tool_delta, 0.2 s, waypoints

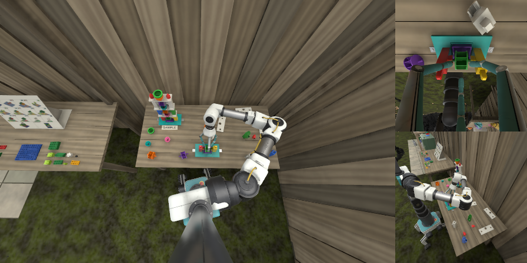R 74 965 249, -1 91 -40, 86 -20 -47, 49, tips 0 -32 200, 27 15 200, -26 15 199. Base. Camera 1081, 0 93 36, 100 0 0

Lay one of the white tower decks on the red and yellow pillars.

R516505459501501496501t500499499i502501499m496502500 B500500500
